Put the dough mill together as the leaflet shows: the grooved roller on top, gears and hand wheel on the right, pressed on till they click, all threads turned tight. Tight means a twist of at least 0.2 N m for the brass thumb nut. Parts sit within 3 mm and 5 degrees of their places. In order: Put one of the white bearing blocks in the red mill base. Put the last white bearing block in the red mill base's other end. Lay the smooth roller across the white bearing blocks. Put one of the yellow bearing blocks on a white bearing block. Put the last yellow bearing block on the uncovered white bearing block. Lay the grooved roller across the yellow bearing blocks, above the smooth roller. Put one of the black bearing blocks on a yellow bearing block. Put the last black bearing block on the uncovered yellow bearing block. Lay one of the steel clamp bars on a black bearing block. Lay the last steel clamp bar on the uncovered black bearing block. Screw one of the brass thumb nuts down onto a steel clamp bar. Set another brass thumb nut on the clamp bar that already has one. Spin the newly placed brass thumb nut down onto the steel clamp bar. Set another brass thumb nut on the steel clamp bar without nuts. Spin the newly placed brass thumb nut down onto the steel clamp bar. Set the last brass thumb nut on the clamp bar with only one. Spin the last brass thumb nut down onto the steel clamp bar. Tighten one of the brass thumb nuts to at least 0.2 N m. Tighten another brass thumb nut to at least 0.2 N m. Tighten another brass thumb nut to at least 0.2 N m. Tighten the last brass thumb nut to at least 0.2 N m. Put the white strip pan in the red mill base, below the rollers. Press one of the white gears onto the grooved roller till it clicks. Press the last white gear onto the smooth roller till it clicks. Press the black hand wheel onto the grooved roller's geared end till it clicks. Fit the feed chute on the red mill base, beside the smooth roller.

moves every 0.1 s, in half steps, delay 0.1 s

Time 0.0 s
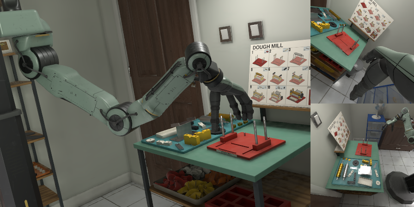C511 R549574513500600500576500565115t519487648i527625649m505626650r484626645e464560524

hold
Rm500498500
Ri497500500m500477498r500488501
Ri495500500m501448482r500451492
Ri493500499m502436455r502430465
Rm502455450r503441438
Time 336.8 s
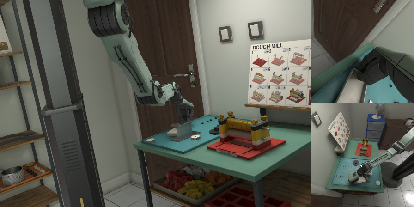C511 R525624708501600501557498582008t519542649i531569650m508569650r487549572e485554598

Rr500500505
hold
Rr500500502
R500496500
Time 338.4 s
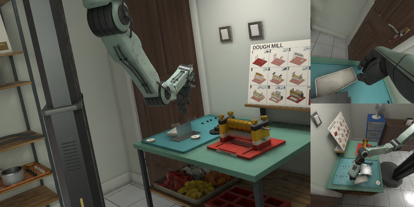C511 R524602699501600502480498598012t519541649i531572650m508572650r487548580e497554594

R500472480500440502500t500499500i500501500m500501500
R500472480498440502500
R500472480498442502500i500501500m500501500
R500474482500446502500
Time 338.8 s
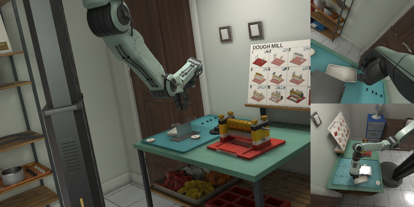C511 R524597695500600502443498582014t519540649i531572650m508573650r487548580e502548598

R500480486500456502500
R499484490498468502500
R499492494498484502500
hold
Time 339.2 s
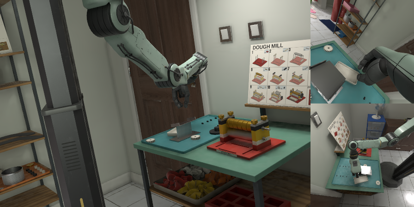C511 R524592692499600502419498558015t519540649i531573650m508573650r487548580e508538604

R500500498
R500498500500500500500
R500500500
R500508500e500508500
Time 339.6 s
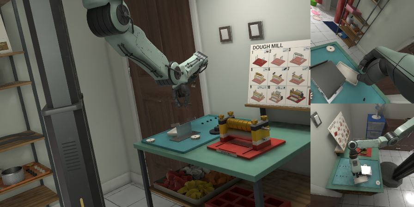C511 R524592692498600501418498558015t519540649i531573650m508573650r487548580e508538604

R500522500e500522500
R500536498e500536500
R500548500e500540500
R500550500e500540500
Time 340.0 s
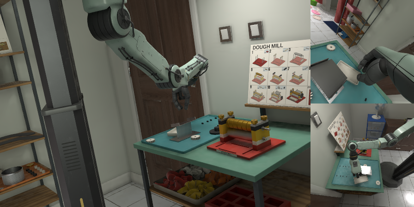C511 R524597692498600501418498558015t519540649i531573650m508573650r487548580e508542604

R500542500e500540500
R500538500e500540500
R500540500e500540500
R500540500e500540500
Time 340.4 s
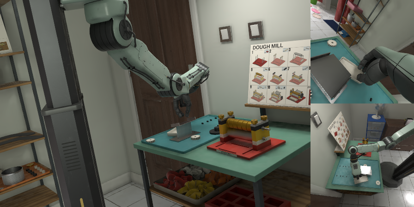C511 R524608692498600501418498558015t519540649i531573650m508573650r487548580e508553604

R500534498e500540500
R500522498e500538500
R500510500
hold
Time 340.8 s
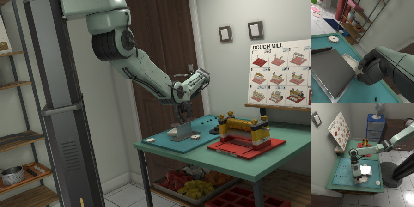C511 R524615692498600501418498558015t519540649i531573650m508573650r487548580e508561604

hold
hold
hold
hold
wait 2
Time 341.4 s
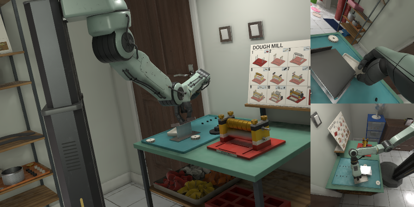C511 R524615692498600501418498558015t519540649i531573650m508573650r487548580e508560604

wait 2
R500518498498498500500
R500538498498496500500
R500544498
R502538498
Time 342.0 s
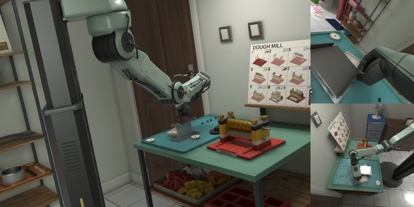C511 R524620691498600500417499556015t519540649i531573650m508573650r487548580e508559605

R500522498500500498500
hold
hold
Rt501502500i500498500m500498500
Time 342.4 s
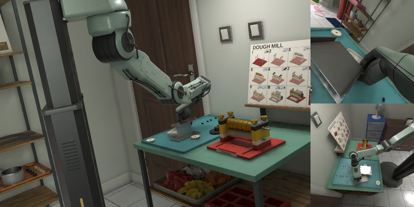C511 R524624691499600500417499556015t519540649i531573650m508573650r487548580e508559605

Rt501506500i500494500m500495500
Rm500495500
Rt500505500i500494500m500495500
Rt500505500i500494500m500495500
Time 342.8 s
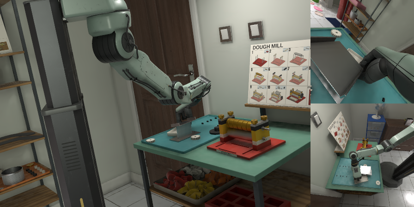C511 R524624691499600500417499556004t520545649i531568650m508569650r487548580e508559605

Rt500505500i500494500m500495500
Rt500504499i499497499m500498499
Rt501513494i498493496m500495496r500501497
Rt502523490i497489494m499491494r500500496
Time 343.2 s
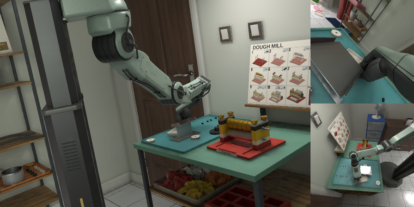C511 R524624691499600500417499556000t520547649i531565650m508565650r487548579e508559605

Rt503525489i497487494m499490494
Rt503523490m499490495r500500497
R500498500r500500497
R500488500r500500497e502488502
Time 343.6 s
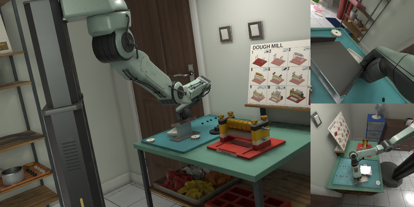C511 R524624691499600500417499556000t520548648i531565650m508565649r487549574e508559605

R500472500r500501497e502470502
R500460500r500501497e502458502
R500456500e502454500
R500462500r500501497e502460500
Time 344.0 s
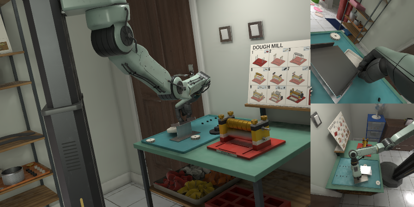C511 R524616691499600500417499556000t520549648i531565650m508565649r487550571e508552605

R500474500e502472500
Re500490500
Rr500502498
hold
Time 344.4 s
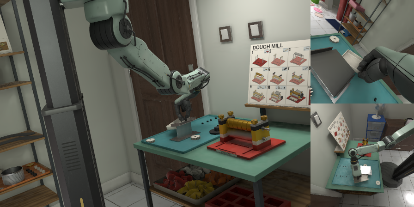C511 R524613691499600500417499556000t520549648i531565650m508565649r487551568e508548605

hold
hold
R500474496
R503450494500502502500
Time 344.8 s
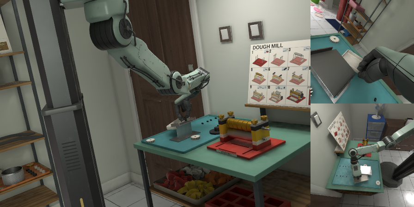C511 R524613691499600500417499556000t520549648i531565650m508565649r487552567e508548605

R506442483500508500500
R510444469498516500500
R512450461498520502500
R515462451500524502500
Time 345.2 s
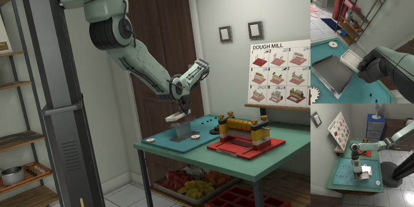C511 R526599686499600501424499565000t520549648i531565650m508565649r487552567e507556599

R519478438498530500500
R520484432498534500500
R523484424498538500500
R528484415498542500500
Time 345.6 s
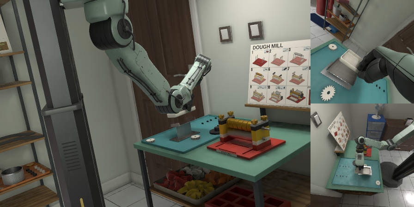C511 R531594671500600501442499582000t520549648i531565650m508565649r487552567e504568585

R530484407498548502500
R531484401498550502500
R534484397498552500500
R534484397498552500500
